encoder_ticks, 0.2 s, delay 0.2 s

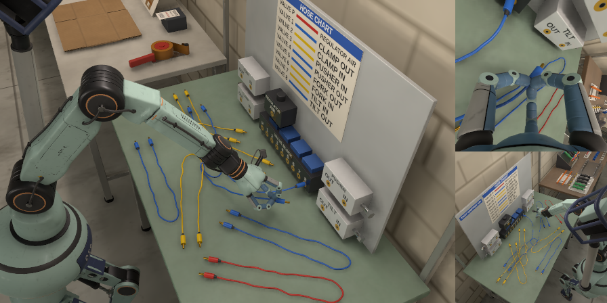R joints -8 25 104 81 -13 -8, 636 40 90, 70 -12 -71, 19 -92 34, 3, tips 0 -10 132, 6 3 129, -9 6 132. Torso joints 220. Base. Camera 485 -798 1105, 1 72 -70, 100 -2 0
1955,2329,3228,2971,1895,1957,3,0,-10,132,6,3,129,-9,6,132,220,0,0,2048

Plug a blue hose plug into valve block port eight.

2060,2369,3154,2979,2125,1736,0,0,-3,128,1,1,126,-1,0,126,220,0,0,2048
